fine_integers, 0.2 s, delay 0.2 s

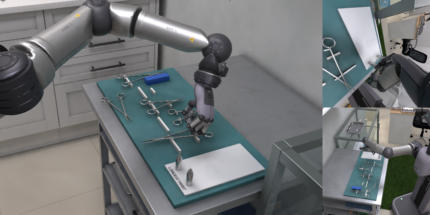R 370 -367 112, -24 55 -80, -50 -78 -38, 6, tips 15 26 90, 15 52 91, 5 36 62, -9 34 56. Base. Camera -294 -738 664, 69 47 -55, 58 -82 3
36958,-36727,11177,-25143,6048,5158,557,1476,2618,9038,1515,5231,9137,503,3637,6250,-864,3353,5582,0,0,0

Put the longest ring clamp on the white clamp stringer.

38724,-35843,9543,-27124,9348,3798,577,1489,2642,9082,1509,5247,9144,492,3625,6213,-866,3404,5554,-7,6,1
